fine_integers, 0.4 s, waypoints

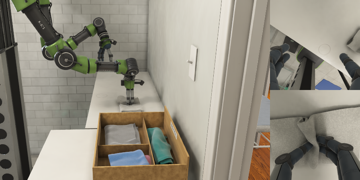R 568 -1 22, 1 0 -100, 11 -99 0, 7, tips 0 -13 146, 12 12 147, -12 12 147. L 431 258 198, 0 0 -100, 53 -85 0, 110, tips 0 64 145, 12 -63 146, -12 -63 147. Base. Camera 494 -1484 602, 7 94 -32, 100 -7 1
56761,-128,2189,-31357,-1731,-95,728,0,-1272,14556,1151,1172,14698,-1152,1160,14682,43065,25785,19793,30193,8662,45,10995,0,6389,14526,1151,-6309,14642,-1151,-6325,14653,0,0,0

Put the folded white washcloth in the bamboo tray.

56631,-79,1738,-31347,-1738,-69,0,0,1928,12556,1151,-1528,13298,-1151,-1416,13349,43102,25788,19772,30192,8661,37,11005,0,6417,14520,1151,-6310,14624,-1152,-6296,14603,1,7,3
